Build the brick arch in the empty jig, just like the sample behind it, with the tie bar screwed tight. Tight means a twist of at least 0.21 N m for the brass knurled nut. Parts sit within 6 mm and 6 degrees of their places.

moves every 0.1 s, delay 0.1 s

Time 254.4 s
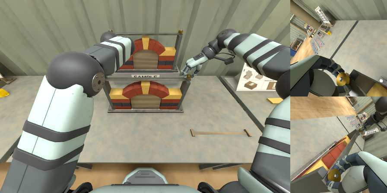C549 R557579358500600501400500495022t512522604i520557605m505557605r492534553e584534287 L443580358500600500599500490022t512477604i520443605m505443604r491466553e467530289 E500548

R499498497t502516495r500500498 L498499497500500500500r500500498
Rr500500498 Lt502483495i499509498m500508497r500500498
Rt502514496r500500498 Lt502485496i499508499m501507498r500500498
Rt501513497i499493499r500500498 Lt501488497i499506499m501505498r500500498
Rt501512497i499494499m500495499r500500498 Lt501490498i499505499m500504499r500499498
Rr500500498 L497499495t501493498i499504499m500503499r500499498
Rt502511498i500495499m500496499r500501498 Lt501495499i500503499m500502499r500499498
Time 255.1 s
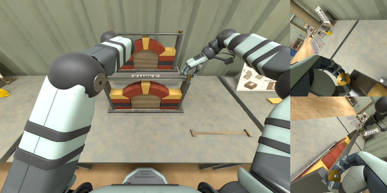C549 R557579358500600501400500495022t512522604i519557605m505557605r492534550e584534287 L443580358500600499599500490022t513478604i520443605m505444605r491466549e467530289 E500548

Rt501509498i500496499m501497499 Lt500495499i500502499m500501499
Rt501508498r500501499 Lt499494499i500503499r500499499
Rt501507498i500497499m501498499r500501499 Lt499492498m500502499
R498499497500502500500t501505499 L498500496500501500500t499489497i499505499m500503499
R498499497500514500500t501506499r500501500 L496500496500513500500
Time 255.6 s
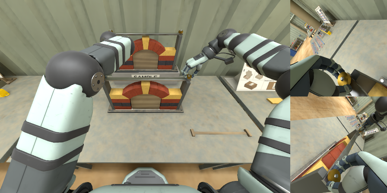C549 R557579358500600501400500496023t512522604i520557605m505557605r492535547e584534287 L442580358500600499599500489022t513478604i520443605m505444604r491464548e466529288 E500548

R498498497500530500500t502508498i499496499m500497499 L496500497500528500500t499488497i499507499m500504499r500500499e467468478
R497497496500539499500t502510498i499495499m499496499 L497499497500538500500t499487497
R497498497500546499500m499495499 L498499497500545499500
R498498498500550500500t504510498i499494499r500500499e505483473 L498500498500549499500t499489497m500503500
R498498498501551500500i499495499 L499500498501551499500t498491498i499506498m500502500
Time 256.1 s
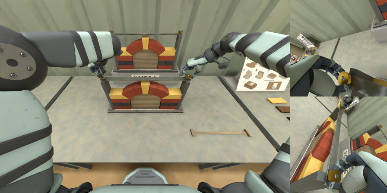C548 R557579358500600500418500557022t511522604i520557605m505557605r492536548e588523272 L441580358499600498574500433021t513477604i520442606m505445604r491464547e443513274 E500548

R498498498501552499500 L500500498500551499500t498494498i499505498m500501500
R498498498500552499500t504508498i499496499m500496499 L500500497500551499500t498496499i499505499
R499498498500552500500t504507499 L500500497500551499500t498497499i499505499r500500501
R499498498501552500500r500500501 L500500497500551499500t499496499i499508498m500504499
R499498498501551499500t503506499m500496499 L501500497500551500500t500495499i499510498
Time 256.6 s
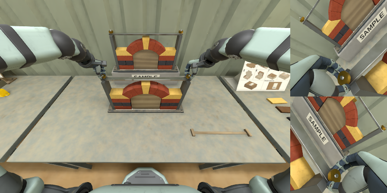C548 R558579358501600500503500600023t512522604i520558605m505558605r492536547e576514268 L442580358499600499487499401022t512476604i520440606m505443605r491464547e419515266 E500548

R499498498500551499500i500496499m500497499 L501500497500551500500t501494499m500506499
R500498498500552500500t502505499r500500501 L501500496500551499500m500506498
R501498498501553500500i500497499r500499501 L501500495500552499500i499507498r500500499
R501498497501549499500t501503499i500498499m500499499 L501500495500548500500t502496499i499505499m500503499
R500498497500539499500t500501500i499500500m500501500r500500499e448528528 L501499495499538500500t501499500i500501500m500501500r500499500
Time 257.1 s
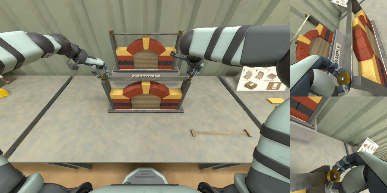C549 R558579358500600499584500554023t513521605i520557605m505556605r492535548e547518281 L443580358499600500412500453021t510476604i520441606m505443605r491464547e413526277 E500548

R500498497500530500500t500501500i500501501r500501499 L501499494499529500500t501501500i500499500m501500500r500500501
R501497497501526500500t501500500i500502501m500502501 L501499494500526500500m500499500
R501499497501523500500t501500500 L500499495500523500500t501501500i500499500
R499500498500513500500i500502499m500502500e479533518 L500499497499515500500t500501500i500499500m500501499
R500500498500501500500t501497500i500504500m500504500 L501499498499504500500t500504500i500496500m500499499
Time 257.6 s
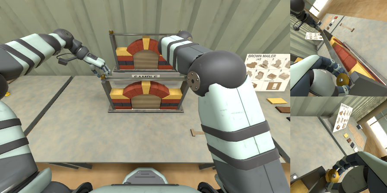C548 R557579358500600500600500505027t512519605i520560606m505559606r492536547e530534292 L442580358500600500400500502026t511478604i520440606m504439606r491464548e415534287 E500548

R502500497500490500500t500494499i499507499m500507499r500499503e513485493 L501499497500491500500t501507500i500495500m501496499r500501503
R503499496500481500500t500494500i500505500r500498505 L501498496501481501500m501495499r500501504
R501498496501478500500i500502500m501503500r500498506 L502498496500477501500t502505500i500498499r500501505
R501499498501476500500t500499500 L502498498500476500500m500499500r500501504
R502501500500467500500r500500503 L501500501500468500500m500501500r500501504
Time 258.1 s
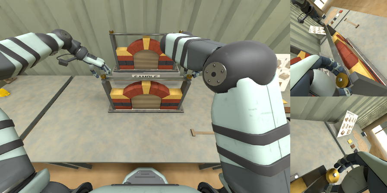C548 R557578358500600500595500532039t512514605i520565605m505566605r492534553e543521284 L442580358499600499403499476038t512485604i520435605m505434605r491465552e413527280 E500548

R501501501500456500500m500499500r500500502 L501501501500457500500e497481474
R500500499500450501500 L502500498501451500500
R501500497500448501500 L502499497501450501500
R502500497501449500500e556502481 L502499498500451501500
R502501500500449500500 L502500500500451500500
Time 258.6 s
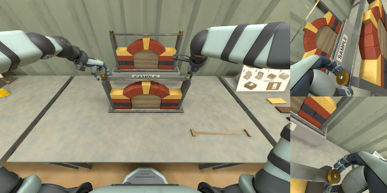C548 R557579359502600501527499596038t513514604i520565606m505565605r492534555e572513270 L442580358499600499463499407038t512486604i520435605m505435605r491466555e416517268 E500548

R501501501499449501500 L501501501500449500500i500501500
R501500500500449501500 L500500501500449500500
R501499499501449500500 L500499499500450500500
R501499499500448500500t500501500i500498500m500499500 L501499498500450501500m500501500
R501500499500448500500t500504500i500495500m500495500 L500499499500449501500t500496500i500504500m500504500
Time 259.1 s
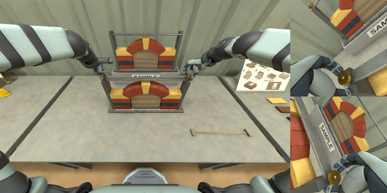C548 R557578359501600501442500581038t513514604i520565606m505565605r492534555e588521271 L442580358500600499547499412038t512486604i520435605m505435605r491466555e440512272 E500548

R500501499500450500500t500505500i500494500 L500500500500450500500m500505500
R499500499500453500500i500494500m500495500 L499501500500454500500m500505500
R498499499500457500500t500504500i500495500m500495500 L498501499500458500500t500497500i500504500m500505500
R498499498499465500500t500504500 L499500498500466499500t500500501m500504500
R499500497499481500500t500505499i499497499m500498499 L501500498500482499500t500501500i500504500
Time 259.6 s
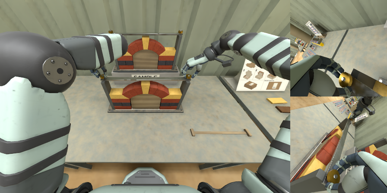C548 R557579359500600501400500500025t513520605i520557606m505558606r492534555e585533286 L441580358500600499599500486028t512482604i520441605m505442605r491466555e465527287 E500548

Rt501514497i499493498m500494498r500500498 Lt501499500i500499500m500501500
Rt501519494i498490497m500492496 L499499496t501489498i499504500m500505499r500500499
Rt501516495m500493497r500500497 Lt501500500i500499500m500500501
Ri499492498m500492497 Lt500498500i500502500r501500500
Rt502513497m500492498r500500498 Lt500494499i499503499m500503499
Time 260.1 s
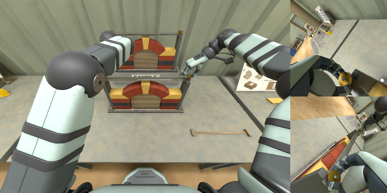C548 R557579358500600501400500495021t512522604i519555605m505557605r492534552e585534287 L442580358500600499599500490025t513480604i520442605m505444606r491466555e467530289 E500548

Rt502512497i500493498m500493498r500500498 Lt501484496i499507499m500508497r500500498
R498498499t502512497r500500498 L498501498t502479494i499509498m499510496
R498499499t502510498i499495499m500495499r500500498 L498501499t502482495i499508498m499508497
Rt501509498i499496499m500496499r500500498 Lt502484496i499508498r500500498
Rt501507498i499497499m500497499r500501498 Lt502487497i499506499m500506498r500500498
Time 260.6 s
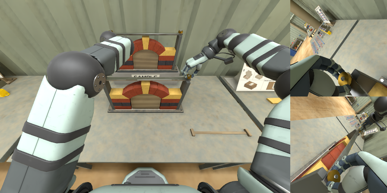C548 R557579359500600501400500496022t512521604i520555605m505557605r492534549e584534288 L442580359500600499599500490020t512478604i520443605m505446605r492466552e467530289 E500548

Rt501506499i499497500 Lt502490498i499505499m500504499r500500498
Ri500498500 Lt502493498i500503499m501503499r500500498
R498499499500512499500t501507499i500497500 L497501498500511501500t501495499i500502500m501501500r500500498
R498499499500529499500r500501500 L497501499500527501500t501496500i500501500r500499498
R498498498501538499500i499497499 L498500498501538500500t501495499r500499499
R498499499500544500500t501506499m499498499 L499501499501545499500t501494499i500502500
